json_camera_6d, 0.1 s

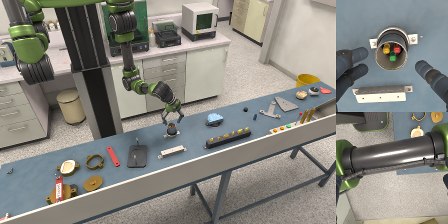R -567 -342 903, 1 77 64, 36 59 -72, 126, tips 0 -75 146, 12 74 147, -12 74 147. L 25 56 1321, -4 78 63, 99 -6 13, 59, tips 0 38 145, 12 -38 147, -12 -38 146. Base. Camera 1853, -1 -77 -64
{"right": {"position": [-0.567, -0.342, 0.903], "rotation": [0.932, -0.239, 0.271, 0.361, 0.590, -0.722], "gripper": 0.126, "thumb": [0.000, -0.075, 0.146], "index": [0.012, 0.074, 0.147], "middle": [-0.012, 0.074, 0.147]}, "left": {"position": [0.025, 0.056, 1.321], "rotation": [-0.139, -0.626, 0.767, 0.990, -0.057, 0.132], "gripper": 0.059, "thumb": [0.000, 0.038, 0.145], "index": [0.012, -0.038, 0.147], "middle": [-0.012, -0.038, 0.146]}, "base": [0.000, 0.000, 0.000]}

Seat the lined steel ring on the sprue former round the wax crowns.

{"right": {"position": [-0.567, -0.343, 0.903], "rotation": [0.932, -0.240, 0.271, 0.361, 0.589, -0.722], "gripper": 0.126, "thumb": [0.000, -0.075, 0.146], "index": [0.012, 0.074, 0.147], "middle": [-0.012, 0.074, 0.147]}, "left": {"position": [0.024, 0.027, 1.296], "rotation": [-0.139, -0.627, 0.766, 0.990, -0.056, 0.133], "gripper": 0.060, "thumb": [0.000, 0.038, 0.145], "index": [0.012, -0.038, 0.147], "middle": [-0.012, -0.038, 0.146]}, "base": [0.000, 0.000, 0.000]}
